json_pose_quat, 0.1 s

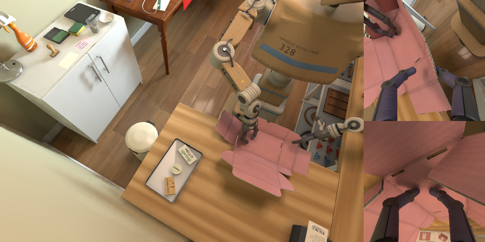R 464 -28 779, 20 36 -91, -88 48 0, 19, tips 0 -18 146, 0 18 146. L 373 181 805, 31 -55 -77, -71 40 -58, 36, tips 0 27 146, 0 -25 147. Base. Camera 929 -179 1723, -38 -20 -90, -46 89 -1
{"right": {"position": [0.464, -0.028, 0.779], "rotation": [0.183, -0.499, 0.840, 0.107], "gripper": 0.019, "thumb": [0.000, -0.018, 0.146], "index": [0.000, 0.018, 0.146]}, "left": {"position": [0.373, 0.181, 0.805], "rotation": [0.013, -0.433, 0.836, -0.337], "gripper": 0.036, "thumb": [0.000, 0.027, 0.146], "index": [0.000, -0.025, 0.147]}, "base": [0.000, 0.000, 0.000]}

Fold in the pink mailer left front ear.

{"right": {"position": [0.463, -0.027, 0.772], "rotation": [0.178, -0.499, 0.841, 0.109], "gripper": 0.023, "thumb": [0.000, -0.021, 0.147], "index": [0.000, 0.019, 0.147]}, "left": {"position": [0.398, 0.164, 0.826], "rotation": [0.013, -0.416, 0.846, -0.334], "gripper": 0.035, "thumb": [0.000, 0.026, 0.146], "index": [0.000, -0.026, 0.147]}}
